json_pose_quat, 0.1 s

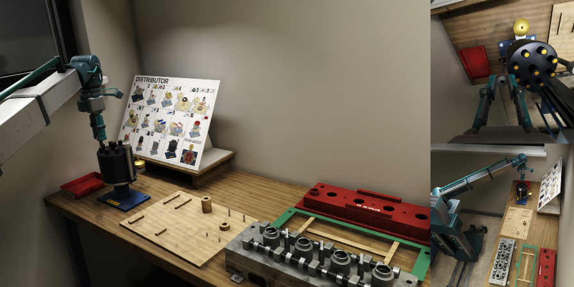R 452 -703 226, 0 0 -100, -99 14 0, 23. Base. Camera -609 -66 587, 62 -71 -34, -77 -63 -8
{"arm": {"position": [0.452, -0.703, 0.226], "rotation": [0.000, -0.654, 0.756, 0.000], "gripper": 0.023}, "base": [0.000, 0.000, 0.000]}

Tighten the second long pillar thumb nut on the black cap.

{"arm": {"position": [0.452, -0.703, 0.223], "rotation": [0.001, -0.356, 0.934, 0.000], "gripper": 0.013}}
